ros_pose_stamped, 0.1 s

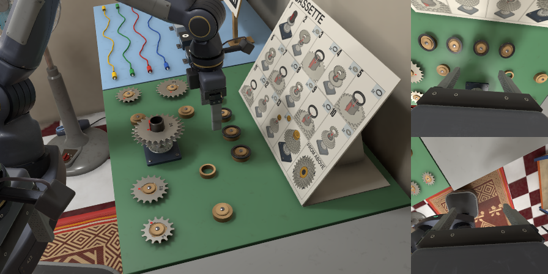R 373 -297 246, 0 0 -100, 0 -100 0, 110. L 526 230 83, -1 -1 -100, 35 -94 0, 90. Base. Camera 634 -540 665, -12 76 -64, 99 10 -7
right_pose: {position: {x: 0.3729, y: -0.2970, z: 0.2457}, orientation: {x: -1.000, y: 0.000, z: 0.001, w: 0.000}}
right_gripper: {position: 0.1100}
left_pose: {position: {x: 0.5264, y: 0.2304, z: 0.0834}, orientation: {x: 0.984, y: 0.176, z: -0.006, w: 0.003}}
left_gripper: {position: 0.0901}
base: {forward: 0.0000, left: 0.0000, turn_left: 0.000}

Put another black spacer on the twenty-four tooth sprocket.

right_pose: {position: {x: 0.3728, y: -0.2971, z: 0.2457}, orientation: {x: -1.000, y: 0.000, z: 0.001, w: 0.000}}
left_pose: {position: {x: 0.5624, y: 0.2440, z: 0.0598}, orientation: {x: 0.985, y: 0.175, z: -0.001, w: 0.002}}
left_gripper: {position: 0.0581}
base: {forward: -0.0001, left: -0.0001, turn_left: 0.000}
